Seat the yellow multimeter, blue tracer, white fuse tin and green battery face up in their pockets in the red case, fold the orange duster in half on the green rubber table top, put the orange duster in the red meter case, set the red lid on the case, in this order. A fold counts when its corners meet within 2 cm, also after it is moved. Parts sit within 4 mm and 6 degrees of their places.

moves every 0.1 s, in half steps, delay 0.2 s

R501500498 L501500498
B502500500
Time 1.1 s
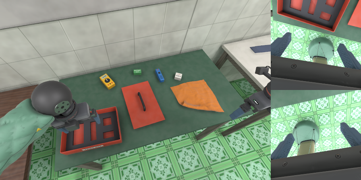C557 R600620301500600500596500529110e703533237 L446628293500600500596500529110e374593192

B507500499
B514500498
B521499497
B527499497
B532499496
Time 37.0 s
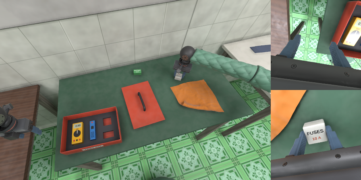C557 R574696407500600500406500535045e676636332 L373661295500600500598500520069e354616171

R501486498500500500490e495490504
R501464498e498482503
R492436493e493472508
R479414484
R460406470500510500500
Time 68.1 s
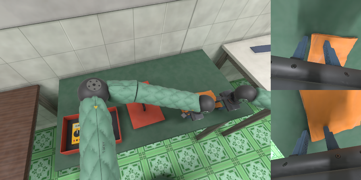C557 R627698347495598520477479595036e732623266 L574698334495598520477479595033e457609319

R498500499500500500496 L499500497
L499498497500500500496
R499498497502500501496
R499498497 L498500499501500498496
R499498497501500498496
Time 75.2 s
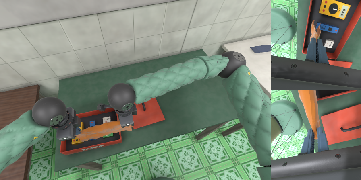C557 R481647303501600500480500598009e591611352 L428647292501600501479500598002e353610189

R433530473e431508488 L433530473
R462550490e465520493 L461548487
R487562506e489532498 L485560505
R495564516e499542502 L495564516
R496560528 L497560529
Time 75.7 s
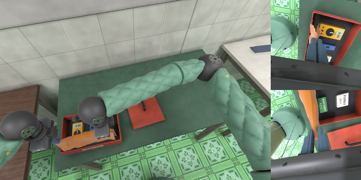C557 R463655296501600500480500598009e576615350 L410655285500600500480500598002e354615175

R494554538 L495554536
R493552544 L493550544
R494550547 L491550548
R494548547 L494548547e501498547
R494544547 L492544546
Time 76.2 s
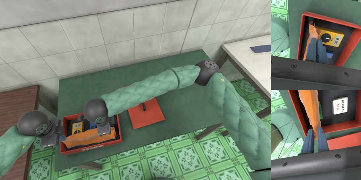C557 R461670305501600500480500598009e578623350 L408670294500600500480500598002e353616183

R494538543502500501500 L493536544
R492534542 L493536540
R492532537e504510500 L494530538
R494530538 L494530538
R493528540 L494528538
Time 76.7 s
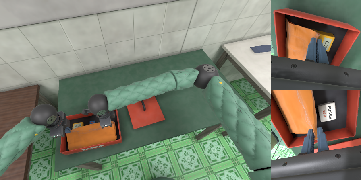C557 R459681317500600500480500598009e580629350 L406680306500600500480500598002e353616193

R493528540 L493528540
R495526536 L494524538
R496522530 L495522532
R499514518 L499512518
L500504504
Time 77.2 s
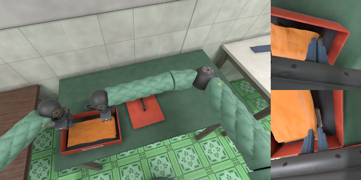C557 R457688327500600500480500598009e580632350 L404688316500600500480500598002e354617203

L501498498
hold
hold
hold
R504498500 L503498499
L505498499
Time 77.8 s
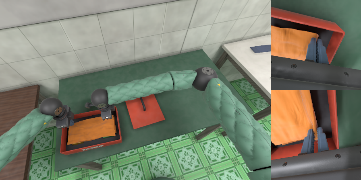C557 R457689329500600500480500598009e580632350 L403689318500600500480500598002e354618203

hold
R504500498
L503500499
hold
hold
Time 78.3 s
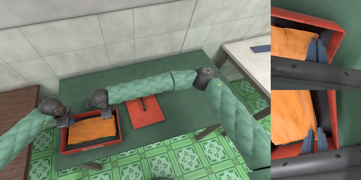C557 R457689329500600500480500598009e581632350 L404689318500600500480500598002e354618203

R503498499500500500512 L503498499500500500520
hold
hold
hold
hold
hold
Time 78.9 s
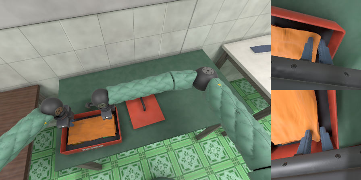C557 R457689329500600500480500598021e581632350 L404689318500600500480500598022e354618204

R503490499 L501490498
R503470499 L501470498
R504446498 L502448497
R508430493 L504434493
R523424488e511462504 L506428485
R540428479e528458507 L509426473
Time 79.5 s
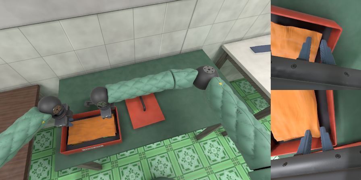C557 R458682329500600500480500598021e581627351 L404682318500600500480500598022e354616202

R548438472 L508434466
R542456476 L509452468
R528470484 L505468480
R514486492 L503486490
L502496497
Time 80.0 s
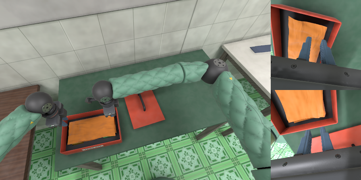C557 R466667324500600501480499598021e588620352 L405667312500600501480499598022e353614197

hold
hold
R488516505500500500512
R474536513
R459554518
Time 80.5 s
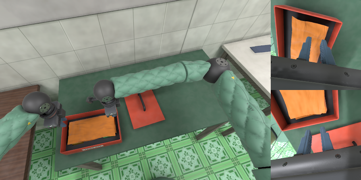C557 R466666324500600500480500598021e588620352 L405665311500600500480500598022e353613196

R455560522
R465556517
R475550511
R490544506e489524496
R497546501e495522497
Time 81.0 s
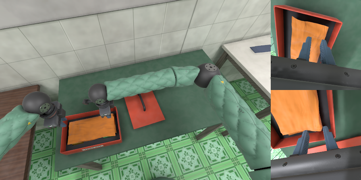C557 R457680328501600500480500598033e580628350 L405665311500600500480500598022e353613196

R501540498e501520498
R502536497e501522498
R501520498
R503508499
hold
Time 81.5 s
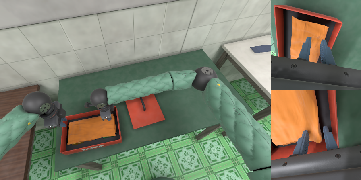C557 R456690328500600500480500598033e580632350 L405666311500600500480500598022e353613196

hold
R503500499499500502496
hold
hold
R501498498500500500496
hold
